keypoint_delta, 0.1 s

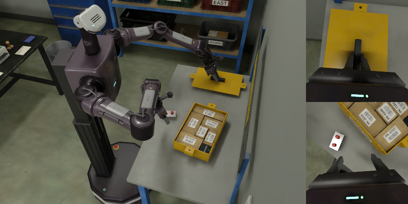R -22 1153 961, 27 96 12, 41 0 -91, 86. L 353 1260 1370, 43 89 -17, -36 0 -93, 20. Base. Camera 1305, -5 73 68, 100 7 0

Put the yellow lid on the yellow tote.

R499500500501499500501499500 L498449493506499516493499478 B500500500
